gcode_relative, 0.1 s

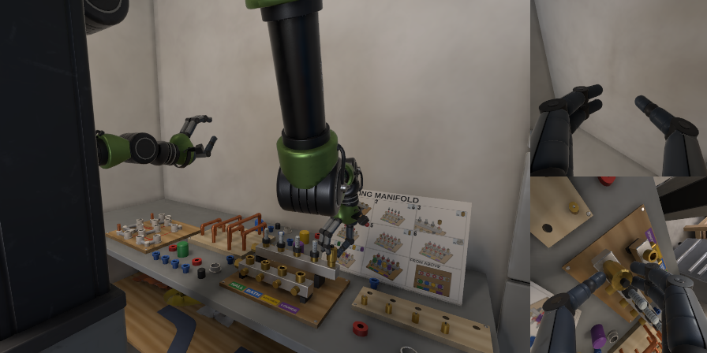R 548 -121 133, -37 18 -91, -80 44 41, 33, tips 0 -26 145, 12 24 146, -12 24 146. L 394 221 479, 88 0 47, 47 0 -88, 44, tips 0 31 145, 12 -30 147, -12 -30 147. Base. Camera -195 -395 481, 81 56 -17, 57 -82 0

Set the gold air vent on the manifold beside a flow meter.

T1 G91 G1 X0.0 Y0.5 Z-0.7 A0.3 B0.8 C0.9 S10.3
T1 M100 (thumb) 0.0 12.5 -6.7
T1 M100 (index) 0.0 -9.2 -3.6
T1 M100 (middle) 0.0 -9.8 -3.8
T2 G91 G1 X0.4 Y-0.1 Z-0.1 A0.0 B0.0 C0.0 S44.5
